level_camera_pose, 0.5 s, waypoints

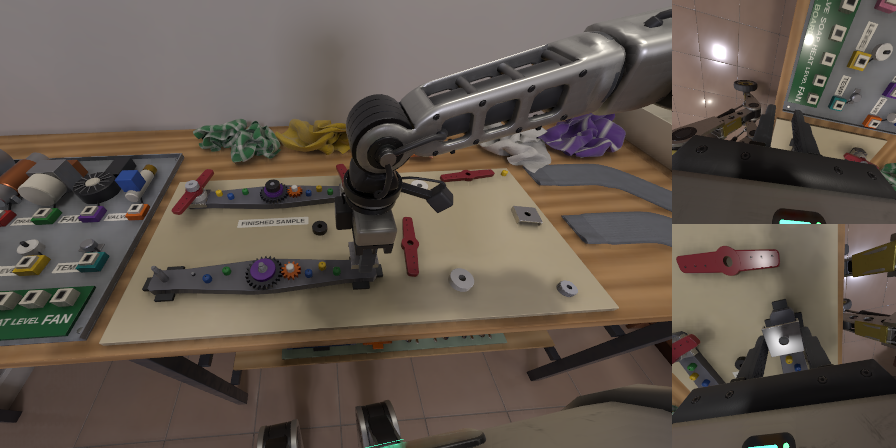R 44 348 239, 0 100 0, 7 0 -100, 46. L -467 255 107, 0 100 0, -7 0 100, 24. Base. Head -10 49. Camera 1269, 0 76 65, 100 0 0
R511587310500600500507500400046 L383564277500600500493500600024 B500500500 E500500

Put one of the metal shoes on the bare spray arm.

R511597310500600500507500400036
